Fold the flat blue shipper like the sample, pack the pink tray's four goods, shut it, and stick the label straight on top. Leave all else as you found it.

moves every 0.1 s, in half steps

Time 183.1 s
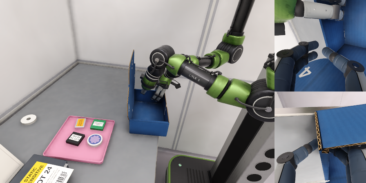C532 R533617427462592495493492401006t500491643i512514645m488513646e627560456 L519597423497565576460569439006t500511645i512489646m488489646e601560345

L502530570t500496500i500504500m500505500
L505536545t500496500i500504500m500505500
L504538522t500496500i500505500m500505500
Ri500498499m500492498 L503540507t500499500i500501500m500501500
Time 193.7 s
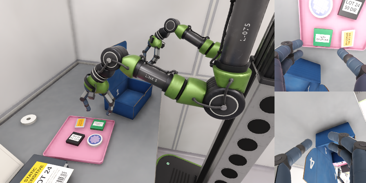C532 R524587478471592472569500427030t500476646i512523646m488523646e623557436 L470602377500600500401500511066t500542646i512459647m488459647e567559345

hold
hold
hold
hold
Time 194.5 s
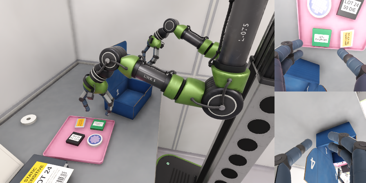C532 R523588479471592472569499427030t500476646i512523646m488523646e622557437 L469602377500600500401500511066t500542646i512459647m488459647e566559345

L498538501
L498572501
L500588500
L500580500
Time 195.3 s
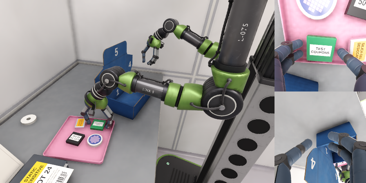C532 R523588479472592472569499427030t500476646i512523646m488523646e622557437 L468621378500600500401500511066t500542646i512459647m488459647e566559345

hold
Lt500496500i500504500m500504500
Lt500495500i500505500m500505500
Lt500495500i500505500
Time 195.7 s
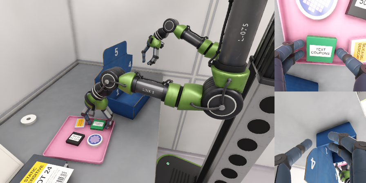C532 R523588479471592472569499427030t500476646i512523646m488523646e622557437 L468621378500600500401500511060t500539646i512462647m488462647e566559345

Lt500495500i500505500m500505500
Lt500495500i500505500m500505500
Lt500495500i500505500m500505500
Lt500500499i500501500m500506500
Lt500498499m500501499
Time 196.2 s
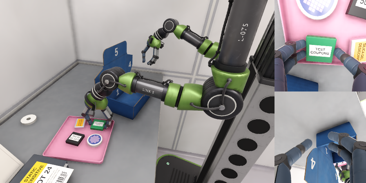C532 R523588479471592472569499427030t500476646i512523646m488523646e622557437 L468621378500600500401500511053t500535646i512466647m488466647e566559345

Lt500494499i500504499m500503499
Lt500489499i500507499m500505499
Lt500488498i500509499m500508499
Lt500490498
Lt500490498m500509499
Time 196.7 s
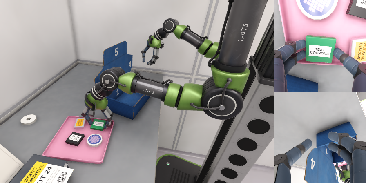C532 R523588479472592472569499427030t500476646i512523646m488523646e622557437 L468621378500600500401500511050t500533645i512466647m488466647e566559345

Li500509498
hold
hold
L502480499
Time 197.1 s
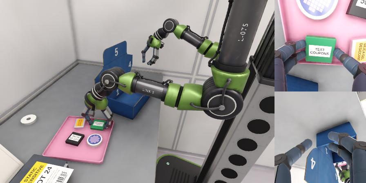C532 R523588479472592472569499427030t500476646i512523646m488523646e622557437 L468621378500600500401500511050t500533645i512466647m488466647e566559345

L503458501
L511428506
L525410514500504500500
L551408532500508500500
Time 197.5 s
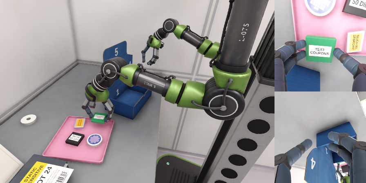C532 R523588479472592472569499427030t500476646i512523646m488523646e622557437 L469612379500600500401500512050t500533645i512466647m488466647e567559344

L575418548500514500500
L588436567499518498500
L590450581499518498500
L581466597499518498500
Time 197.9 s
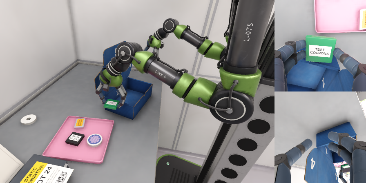C532 R523588479471592472569499427030t500476646i512523646m488523646e622557437 L483599390500600500402500521050t500533645i512466646m488466647e571558340

L573480609500518500500
L565490618502520499500
L561496624502520499500
L562496626502520499500
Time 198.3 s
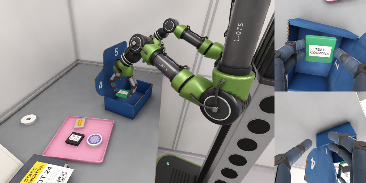C532 R523588479472592472569499427030t500476646i512523646m488523646e622557437 L493598409500600500405500532050t500533645i512466646m488466647e566559338

L562496626502518499500
L562496626502518499500
L559498619501518497500
L544498586
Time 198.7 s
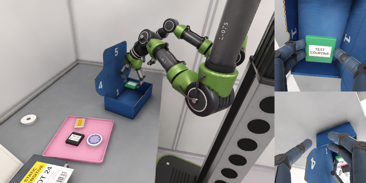C532 R523588479472592472569499427030t500476646i512523646m488523646e622557437 L503597429500600500409500541050t500533645i512466646m488466647e558560346

hold
hold
L503498501
hold
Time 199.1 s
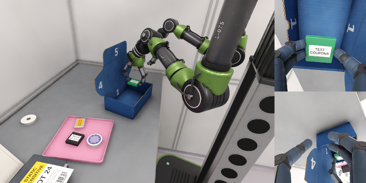C532 R523588479471592472569499427030t500476646i512523646m488523646e622557437 L505597433501600500410501543050t500533645i512466646m488466647e556560349

hold
hold
L502524499
L502548499
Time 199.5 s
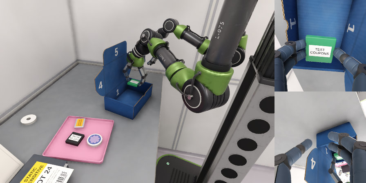C532 R523588479472592472569499427030t500476646i512523646m488523646e622557437 L505599433501600500410501543050t500533645i512466646m488466647e556560349

L501578497
L501590497
L501592497
L501582497
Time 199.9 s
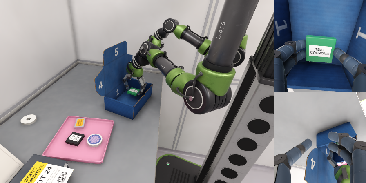C532 R523588479471592472569499427030t500476646i512523646m488523646e622557437 L505613433501600500410501543050t500533645i512466646m488466647e557560348

L502562499
L502544499t500493499i500507499m500506499
L504524499t500498500i500502500m500502500
Lt500501500i500499500m500499500
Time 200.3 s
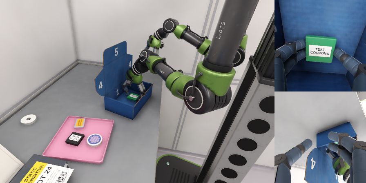C532 R523588479471592472569499427030t500476646i512523646m488523646e622557437 L505620433501600500410501543052t500534646i512466647m488466647e557560348

L501504497t500502500i500498500m500498500
Lt500503500i500497500m500497500
Lt500504500i500496500m500496500
L502498499t500506500i500495500m500495500
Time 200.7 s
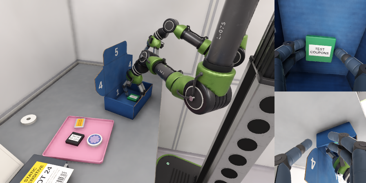C532 R523588479471592472569499427030t500476646i512523646m488523646e622557437 L505621433501600500410501543057t500537646i512463647m488463647e557560348

hold
Li500498500m500498500
Lt500501500
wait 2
L501458497
L501416497
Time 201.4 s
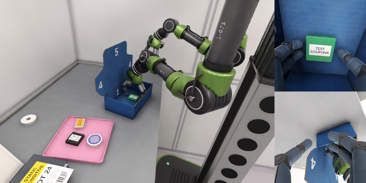C532 R523588479472592472569499427030t500476646i512523646m488523646e622557437 L505620433501600500410501543065t500542646i512460647m488460647e557560347

L501384497
L499382492500498500500t500504500i500496500m500496500
L488408470498486501500t500506500i500494500m500494500
L476442445498474501500
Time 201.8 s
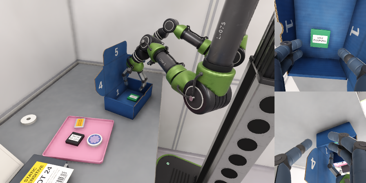C532 R523588479471592472569499427030t500476646i512523646m488523646e622557437 L504602432500600500409500541071t500545646i512457647m488457647e557560348

L466474423498462501500
L461494410500454500500
L458502403500450500500
L457504401500450500500
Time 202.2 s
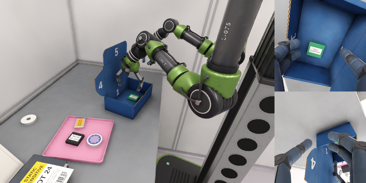C532 R523588479471592472569499427030t500476646i512523646m488523646e622557437 L498599419501600500402500519076t500547646i512454647m488454647e560560343

L455504402498450501500
L455504402498450501500
L455504402498450501500
L456504403498450501500
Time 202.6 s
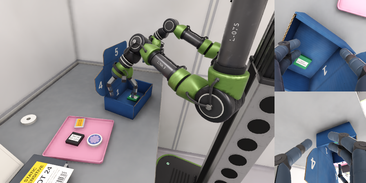C532 R523588479471592472569499427030t500476646i512523646m488523646e622557437 L491600403501600500400501491076t500547646i512454647m488454647e564559340

L458504403498450501500
L458504403499450503500
L457504401499450503500
L455504402498450501500
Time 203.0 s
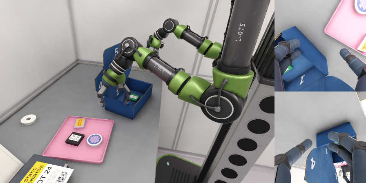C532 R523588479471592472569499427030t500476646i512523646m488523646e622557437 L483601387500600501407500463076t500547646i512454647m488454647e567559341

L455504402498450501500
L456504403500450500500
L456504403498450501500
L456504403498450501500
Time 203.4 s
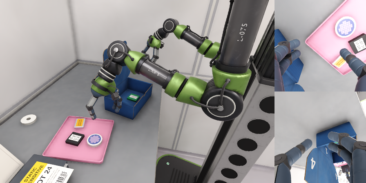C532 R523588479471592472569499427030t500476646i512523646m488523646e622557437 L477601373500600501419501441076t500547646i512454647m488454647e566559344

L457504401498450501500
L459502406498454501500
L471502432498466501500
hold
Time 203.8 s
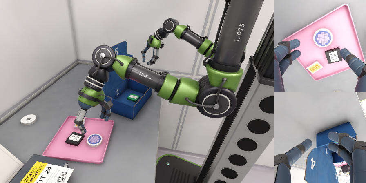C532 R523588479471592472569499427030t500476646i512523646m488523646e622557437 L469602357500600501439501420076t500547646i512454647m488454647e562560347

hold
hold
hold
hold
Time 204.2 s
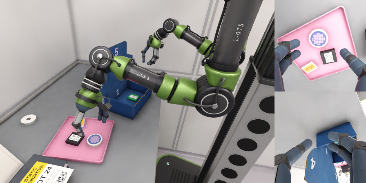C532 R523588479472592472569499427030t500476646i512523646m488523646e622557437 L469602355500600500442500419076t500547646i512454647m488454647e561560347

L503536503
L505570507
L505588507
L505580507
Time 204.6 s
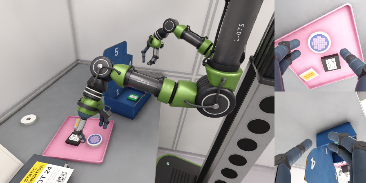C532 R523588479472592472569499427030t500476646i512523646m488523646e622557437 L469612356500600500442500419076t500547646i512454647m488454647e562560347

L503566503
L503552501
L502534499
hold
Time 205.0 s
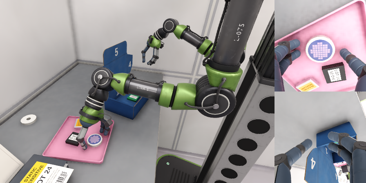C532 R523588479472592472569499427030t500476646i512523646m488523646e622557437 L469621356500600500442500419076t500547646i512454647m488454647e562560347

hold
Lt500496500i500504500m500504500
Lt500495500i500505500
Lt500495500i500505500m500505500
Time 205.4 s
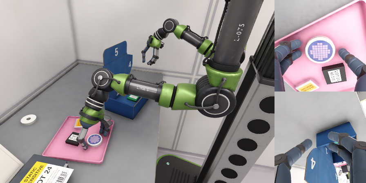C532 R523588479472592472569499427030t500476646i512523646m488523646e622557437 L469621356500600500442500419071t500545646i512457647m488456647e562560347

Lt500495500i500505500m500505500
Lt500495500i500505500m500505500
Lt500495500i500505500m500505500
Lt500495500i500505500m500505500
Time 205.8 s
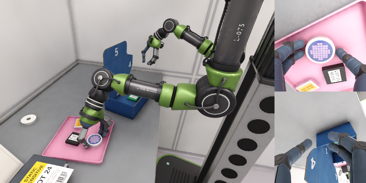C532 R523588479472592472569499427030t500476646i512523646m488523646e622557437 L469621356500600500442500419059t500538646i512463647m488461647e562560347

Lt500495500i500505500m500505500
Lt500495500i500505500m500505500
Lt500495500i500505500m500505500
Lt500500499i500500499m500505500
L502500499t500496499i500503499m500502499
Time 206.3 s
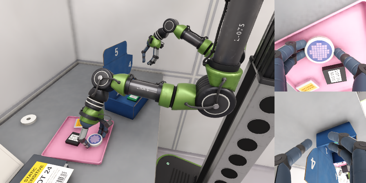C532 R523588479472592472569499427030t500476646i512523646m488523646e622557437 L469621356500600500442500419053t500535646i512466647m488465647e562560347

Lt500492498i500506499m500505499
Lt500488498i500508499m500507499
hold
Li500508499m500508499
hold
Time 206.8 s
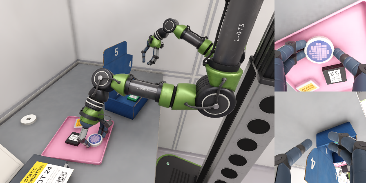C532 R523588479472592472569499427030t500476646i512523646m488523646e622557437 L469621356500600500442500419051t500533645i512466646m488465647e562560347

hold
L502480499
L503458501
L504432505500504500500
L508416514500510500500
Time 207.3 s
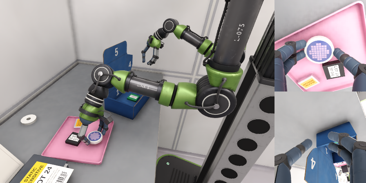C532 R523588479472592472569499427030t500476646i512523646m488523646e622557437 L469616357500600500442500419051t500533645i512466646m488465647e562560347

L515420528500522500500
L524432544500534500500
L529448557500542500500
L533456562500546500500
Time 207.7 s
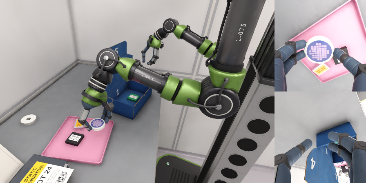C532 R523588479472592472569499427030t500476646i512523646m488523646e622557437 L472604363500600499430500429051t500533645i512466646m488465647e565559346

L534464564502548499500
L534470566502548499500
L535478568502548499500
L537484572502548499500
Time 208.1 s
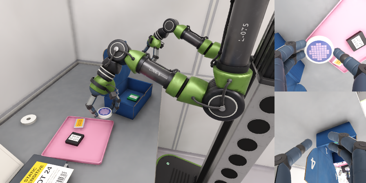C532 R523588479472592472569499427030t500476646i512523646m488523646e622557437 L477599374500600500413500450051t500533645i512466646m488465647e567559343

L535490574500548500500
L535494574500548500500
L537496573502548499500
L537496573502548499500
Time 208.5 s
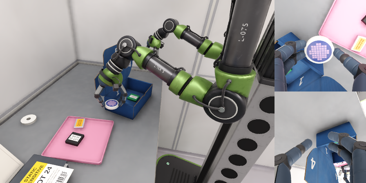C532 R523588479472592472569499427030t500476646i512523646m488523646e622557437 L482598386500600499403500475051t500533645i512466646m488465647e568559340

L538498575502548499500
L538498575502548499500
L538498575502548499500
L537498573502548499500
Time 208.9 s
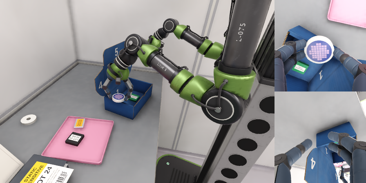C532 R523588479472592472569499427030t500476646i512523646m488523646e622557437 L488598398500600500400500502051t500533645i512466646m488465647e566559339

L537498573502548499500
L537498573500548500500
L537496573500548500500
L534496570502546499500
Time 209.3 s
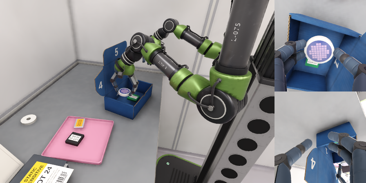C532 R523588479472592472569499427030t500476646i512523646m488523646e622557437 L494598410500600499404500529051t500533645i512466646m488465647e564559340

L526496550502534499500
L515498528
hold
hold
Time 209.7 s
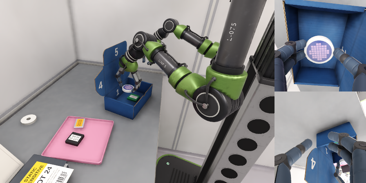C532 R523588479472592472569499427030t500476646i512523646m488523646e622557437 L497597417500600500410500543051t500533645i512466646m488465647e562559341

hold
hold
L499524498
L499550498
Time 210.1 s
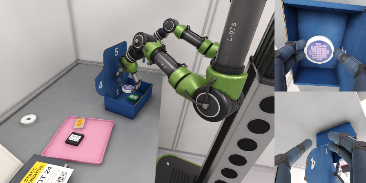C532 R523588479471592472569499427030t500476646i512523646m488523646e622557437 L497599417501600500410501543051t500533645i512466646m488465647e562559341

L501578497
L502590499
L502592499
L502582499
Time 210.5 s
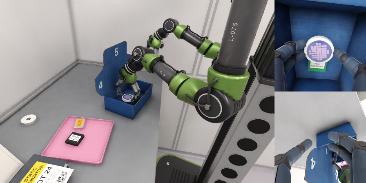C532 R523588479471592472569499427030t500476646i512523646m488523646e622557437 L497613417501600500410501543051t500533645i512466646m488465647e563559340

L502564499
L501544497t500493499i500507499m500506499
L501526497t500498500i500502500m500502500
Lt500501500i500499500m500499500
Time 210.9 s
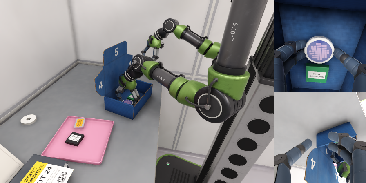C532 R523588479471592472569499427030t500476646i512523646m488523646e622557437 L497620417500600500410501543052t500534645i512466647m488465647e563559340

Lt500502500i500498500m500498500
Lt500503500i500497500m500497500
Lt500504500i500496500m500496500
L502498499t500506500i500495500m500495500
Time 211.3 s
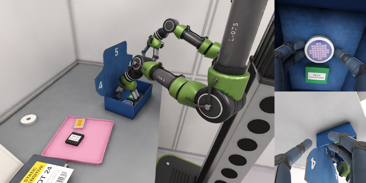C532 R523588479471592472569499427030t500476646i512523646m488523646e622557437 L497621417500600500410500543059t500538645i512462647m488461647e563559340

Lm500497500
hold
hold
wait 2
L502458499
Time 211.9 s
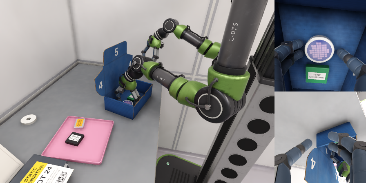C532 R523588479471592472569499427030t500476646i512523646m488523646e622557437 L497621417500600500410500543065t500542645i512460646m488459647e563559340

L502416499
L501382497
L499378487500498500500t500496500i500504500m500504500
L490408457500490500500i500502500m500502500
